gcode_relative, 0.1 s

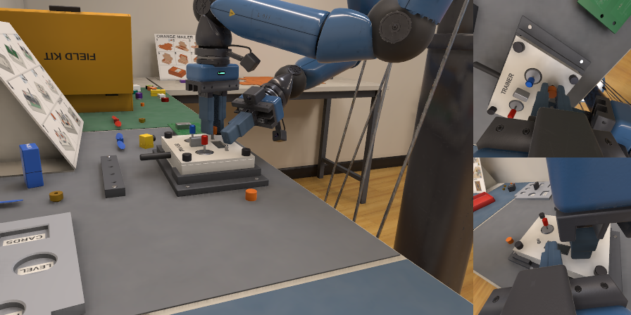R 370 -44 63, 76 52 -39, 57 -82 0, 0. L 395 -81 72, 0 0 -100, -89 -46 0, 16. Base. Camera 543 634 238, -26 -92 -30, -96 26 3

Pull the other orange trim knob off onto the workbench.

T2 G91 G1 X0.2 Y0.2 Z4.7 A0.0 B0.0 C0.0 S0.0
